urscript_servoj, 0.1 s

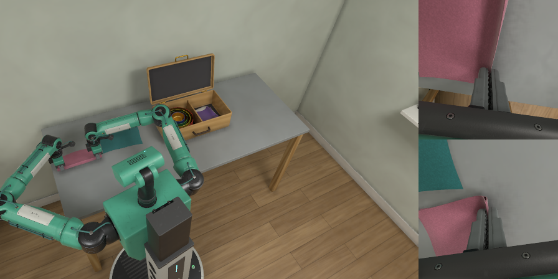R joints 105 13 -105 86 -74 79 -12, 598 21 826, 0 1 -100, -99 14 0, 3. L joints 99 40 -97 94 97 -89 -45, 626 212 827, -1 0 -100, -99 13 1, 2. Torso joints 440. Base. Camera -577 311 2293, 48 -46 -75, -60 -79 11
servoj([1.8385, 0.2213, -1.8391, 1.5074, -1.2925, 1.3731, -0.2029]) # right
rq_move(249) # right
servoj([1.7211, 0.7065, -1.6873, 1.6379, 1.6850, -1.5452, -0.7817]) # left
rq_move(249) # left
set_torso([0.440])
set_base([0.000, 0.000, 0.0000])

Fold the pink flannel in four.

servoj([1.8351, 0.2257, -1.8431, 1.5412, -1.3008, 1.3609, -0.1750]) # right
rq_move(248) # right
servoj([1.7127, 0.7235, -1.6887, 1.6719, 1.6765, -1.5381, -0.7645]) # left
rq_move(248) # left
